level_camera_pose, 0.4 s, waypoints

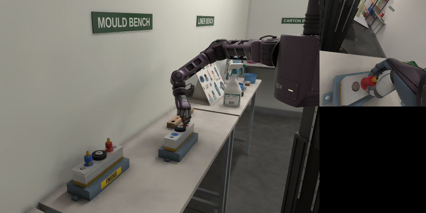R 118 442 1125, -3 100 -1, 27 0 -96, 18, tips 9 24 104, 19 55 105, 6 54 104, -8 34 52, -17 33 47. Base. Camera 559, 0 32 95, 100 0 0
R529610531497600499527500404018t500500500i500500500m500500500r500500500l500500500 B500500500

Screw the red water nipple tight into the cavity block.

R530610531497600501464500407000t509519494i499491498m499490497r500500497l500500498
